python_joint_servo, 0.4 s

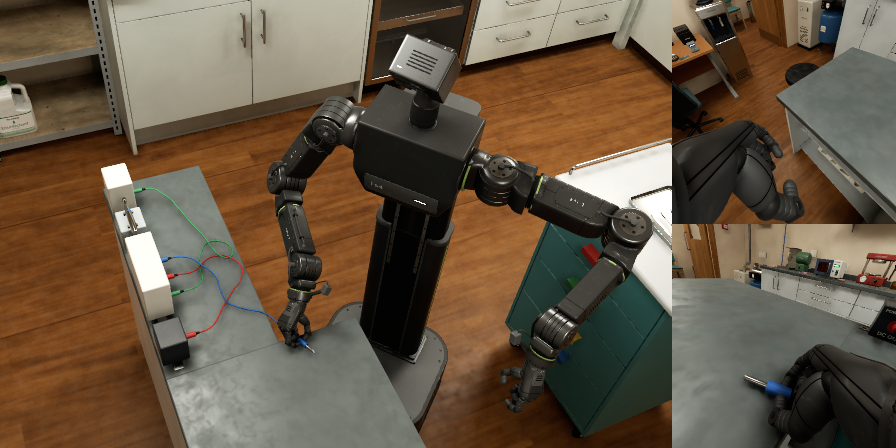R joints -7 29 -34 112 -6 -48 82, 422 -105 -2, 19 49 -85, 93 -36 0, 2, tips 15 28 90, 16 48 91, 6 37 58, -8 34 52, -17 33 47. L joints 79 93 -92 113 -100 50 -110, 440 400 202, -1 -52 -85, -77 -54 34, 18, tips 13 -18 90, 14 -61 92, 5 -36 62, -9 -34 55, -18 -33 50. Torso joints 851. Base. Camera 1400 335 1670, -62 -24 -74, -43 90 7
right.servo_j([-0.117, 0.505, -0.595, 1.952, -0.110, -0.831, 1.428])
right.gripper.move(0.002)
right.move_thumb(0.015, 0.028, 0.090)
right.move_index(0.016, 0.048, 0.091)
right.move_middle(0.006, 0.037, 0.058)
right.move_ring(-0.008, 0.034, 0.052)
right.move_little(-0.017, 0.033, 0.047)
left.servo_j([1.372, 1.622, -1.606, 1.969, -1.747, 0.879, -1.922])
left.gripper.move(0.018)
left.move_thumb(0.013, -0.018, 0.090)
left.move_index(0.014, -0.061, 0.092)
left.move_middle(0.005, -0.036, 0.062)
left.move_ring(-0.009, -0.034, 0.055)
left.move_little(-0.018, -0.033, 0.050)
torso.move(0.851)
base.move(0.000, 0.000, 0.000)

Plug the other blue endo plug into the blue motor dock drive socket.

right.servo_j([-0.262, 0.537, -0.436, 2.092, -0.096, -0.900, 1.573])
right.gripper.move(0.000)
right.move_thumb(0.016, 0.040, 0.084)
right.move_index(0.018, 0.035, 0.084)
right.move_middle(0.006, 0.037, 0.054)
right.move_ring(-0.008, 0.034, 0.049)
right.move_little(-0.018, 0.033, 0.044)
left.servo_j([1.372, 1.622, -1.606, 1.970, -1.748, 0.879, -1.921])
left.move_thumb(0.014, -0.018, 0.090)
left.move_index(0.014, -0.061, 0.091)
left.move_middle(0.005, -0.037, 0.062)
